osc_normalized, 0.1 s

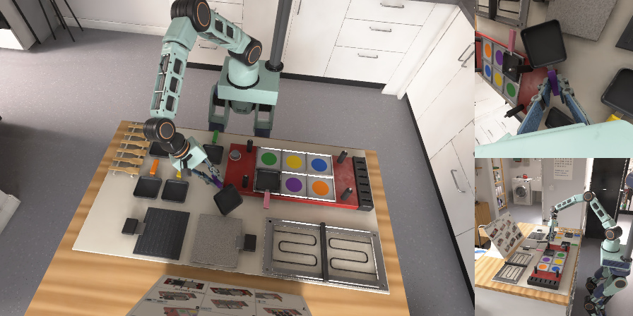R 566 -31 72, -2 52 -85, 55 -70 -45, 17. Base. Camera 1036 79 892, -57 -5 -82, -13 99 4

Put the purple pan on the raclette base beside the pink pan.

[0.008, 0.050, 0.092, -0.020, -0.010, 0.112, 0.88, 0.000, 0.000, 0.000]
